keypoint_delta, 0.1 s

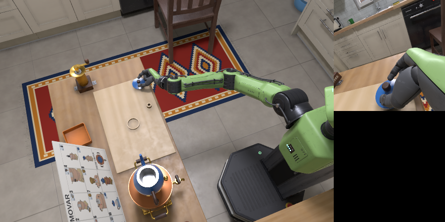R -156 1207 781, -82 57 -7, -8 0 100, 20, tips 15 22 124, 15 71 125, 6 43 74, -10 40 67. Camera 1249, -1 89 45, 100 1 0

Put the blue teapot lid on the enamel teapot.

R499501499500500505500500496t500502500i500499500m500500500r500501500
